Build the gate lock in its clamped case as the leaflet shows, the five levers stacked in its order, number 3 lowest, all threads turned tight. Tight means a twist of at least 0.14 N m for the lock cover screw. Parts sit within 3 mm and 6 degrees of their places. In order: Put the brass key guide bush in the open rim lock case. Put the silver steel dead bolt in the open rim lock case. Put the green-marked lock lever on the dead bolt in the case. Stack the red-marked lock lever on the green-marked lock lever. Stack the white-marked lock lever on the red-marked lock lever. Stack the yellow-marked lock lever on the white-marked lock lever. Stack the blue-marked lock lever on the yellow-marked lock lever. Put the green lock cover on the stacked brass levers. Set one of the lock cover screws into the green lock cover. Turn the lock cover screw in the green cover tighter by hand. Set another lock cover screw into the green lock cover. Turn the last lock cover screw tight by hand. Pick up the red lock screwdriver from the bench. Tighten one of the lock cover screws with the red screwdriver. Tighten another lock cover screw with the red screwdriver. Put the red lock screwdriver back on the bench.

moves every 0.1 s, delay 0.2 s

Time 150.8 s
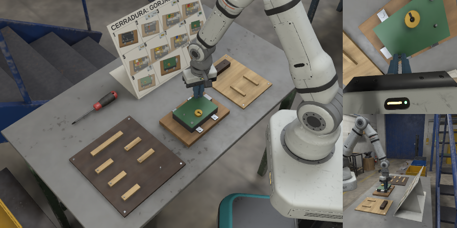C552 R523770485500600500406500467007e556628458

R500500500500543500500
R500500500500553500500
R499500500500554500500
R499500500500554500500
R499500501501553500500
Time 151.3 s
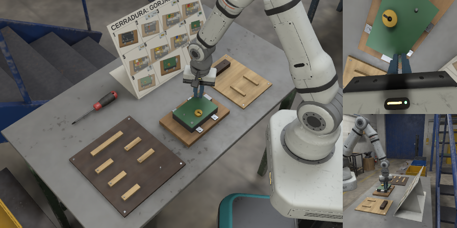C552 R523770484500600500406500534008e556628458

R499500501501553500500
R499500501501554501500
R499500501501554501500
R499500501500550500500
R499500501500532500500
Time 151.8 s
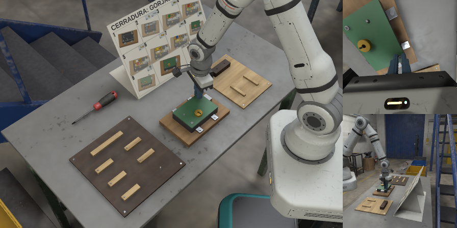C552 R523770484500600500475500597008e556628458

hold
hold
hold
R500500501500500500510
R500500501500500500507
hold
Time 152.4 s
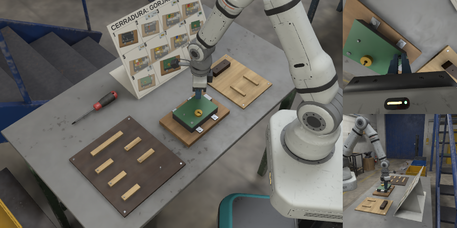C552 R523770484500600500504500600008e556628458

hold
R500500500
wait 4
R500498500
R500496500
R500493500
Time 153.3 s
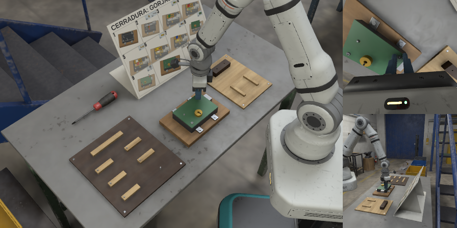C552 R522770485500600500504500600015e556628458

R499491500500498500536
R493491498501486500500
R485491496501472499500
R474492493501459499500
R466494491500451498500
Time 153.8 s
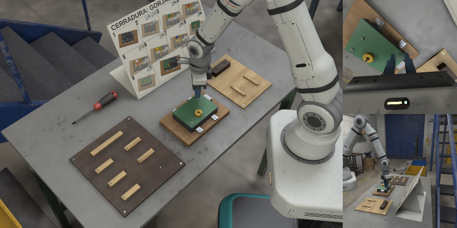C552 R519766484501600501484499599031e557626455

R461496489500447498500
R458496488500447498500
R456497487500447497500
R456498486499447497500
R455499486499447497500
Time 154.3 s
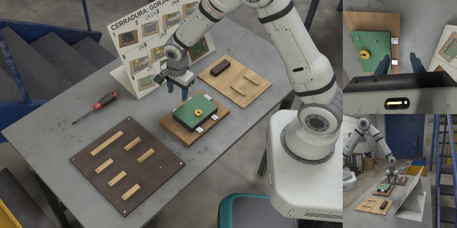C552 R499763478503600503411501545051e548630449

R455499487499447497500
R455500489498447496500
R455501491498447496500
R456502496498447496500
R457502500498447496500
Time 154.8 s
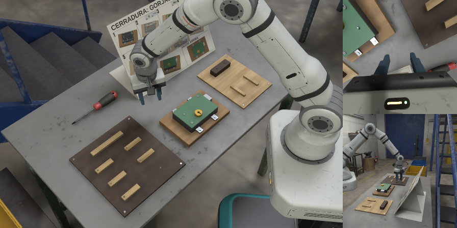C552 R475763472506600505413508452051e535640445

R458504504497447496500
R458506508497447495500
R459508512497447495500
R460508516497448495500
R461509521496448495500
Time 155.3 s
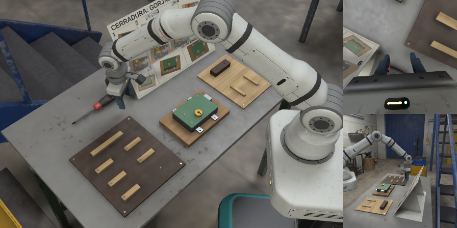C552 R453766474509599507491508401051e522656446

R463510524496450495500
R470510522497459496500
R479507517498470497500
R489503510499484499500
R497501504500494500500
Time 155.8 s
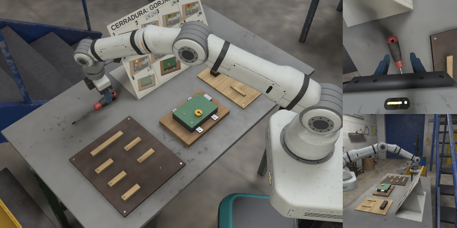C552 R436770485511599509565500424051e513680451

hold
hold
R500508499
R501517499501499500500
R501522499
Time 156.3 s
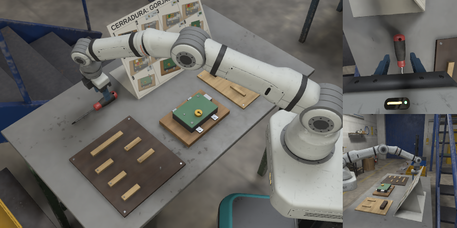C552 R435772485510599509569500427051e512682451

R500519499
R500515500
R500511500
R500507500
R500504500
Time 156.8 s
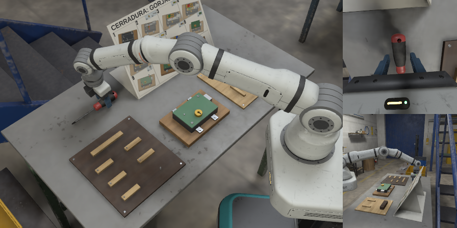C552 R435781485510599510569500428051e511687451

R500502500
hold
hold
hold
R501499500500500500460
R501499500500500500460
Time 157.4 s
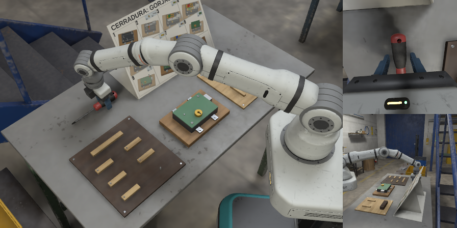C552 R435782485510599510569500428051e511688451

R500500500500500500460
R500500500500500500460
R500500500500500500466
hold
hold
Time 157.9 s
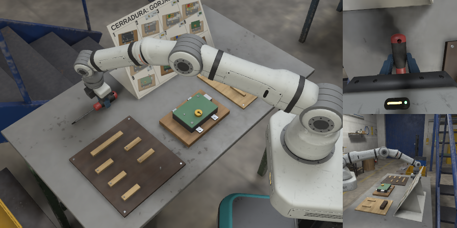C552 R435782485510599510569500428033e511688451

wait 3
R500497500
R500493499
R499487494500504500500
R498483486499509500500
R495487477499515500500
R493493469500519500500
R492499465500522500500
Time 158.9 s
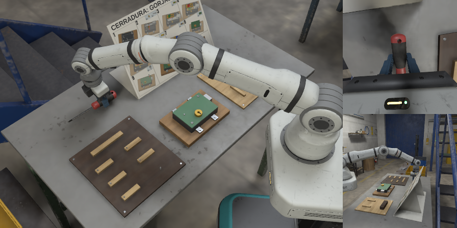C552 R434776480511599508560500420033e511685449

R492501466500522500500
R494508474500518500500
R496514481500512500500
R498514490500506500500
R500508497
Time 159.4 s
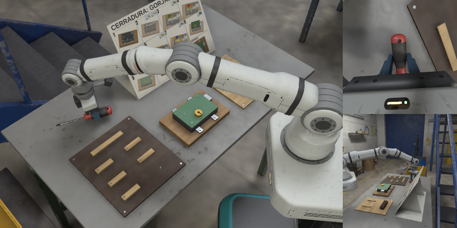C552 R431780465514599504530500405033e508690442

R501504500
hold
R500501500
hold
hold
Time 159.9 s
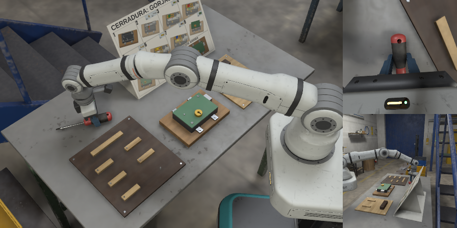C552 R431782464514599504529500404033e508691442

R500500500500500500515
hold
hold
hold
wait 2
R500499501499500503500
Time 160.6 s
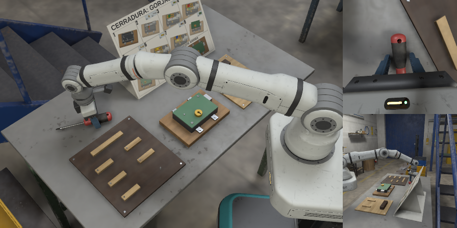C552 R431782464514599504529500404048e507691442

R501498500498500508500
R502496500496500513500
R502494500495500516500
R502494500494501519500
R502496499494501520500
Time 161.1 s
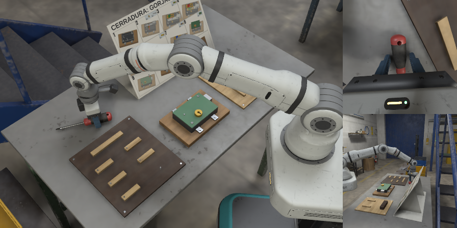C552 R431781464498600499529500404048e511677444

R503496500494500520500
R502497500494500520500
R501498500494500519500
R501499500494500517500
R501499500495500515500
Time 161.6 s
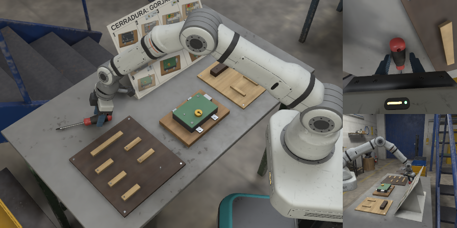C552 R432779464463592489528500404048e519662448

R501498501496500514500
R501498500497500513500
R501499501498500508500
hold
hold
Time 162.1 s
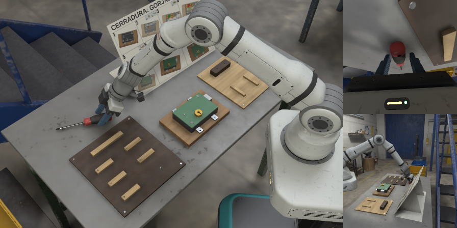C552 R433779465444581484527500404048e522660452

hold
R500502500
R500505501
R500506501
R500504501
hold
